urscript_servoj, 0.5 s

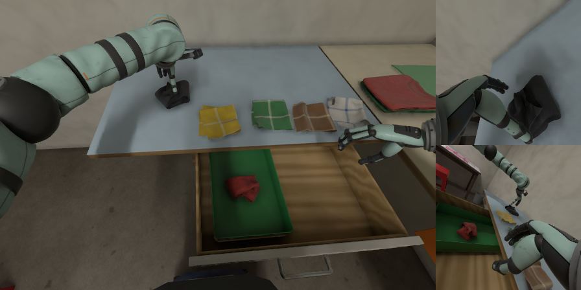R joints -15 84 31 114 146 -64 -27, 425 -354 218, 3 31 -95, 63 73 26, 44, tips 12 11 105, 18 67 105, 4 68 105. L joints 103 30 -75 53 82 -93 104, 744 100 203, 1 1 -100, -89 -45 -2, 81, tips 12 10 103, 18 -89 104, 4 -90 105. Torso joints 127. Base. Head -5 38. Camera 227 -9 566, 57 -7 -82, -8 -100 2
servoj([-0.2596, 1.4711, 0.5327, 1.9894, 2.5452, -1.1147, -0.4633]) # right
rq_move(117) # right
set_thumb([0.012, 0.011, 0.105]) # right
set_index([0.018, 0.067, 0.105]) # right
set_middle([0.004, 0.068, 0.105]) # right
servoj([1.8054, 0.5235, -1.3089, 0.9268, 1.4292, -1.6148, 1.8093]) # left
rq_move(0) # left
set_thumb([0.012, 0.010, 0.103]) # left
set_index([0.018, -0.089, 0.104]) # left
set_middle([0.004, -0.090, 0.105]) # left
set_torso([0.127])
set_base([0.000, 0.000, 0.0000])
set_head([-0.0870, 0.6644])

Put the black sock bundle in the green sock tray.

servoj([-0.2602, 1.4708, 0.5335, 1.9897, 2.5452, -1.1150, -0.4631]) # right
rq_move(118) # right
set_thumb([0.013, 0.012, 0.105]) # right
set_index([0.018, 0.068, 0.105]) # right
servoj([1.7404, 0.4748, -1.3201, 0.8453, 1.3524, -1.5076, 1.7653]) # left
set_middle([0.004, -0.089, 0.105]) # left
set_base([0.000, 0.000, 0.0002])
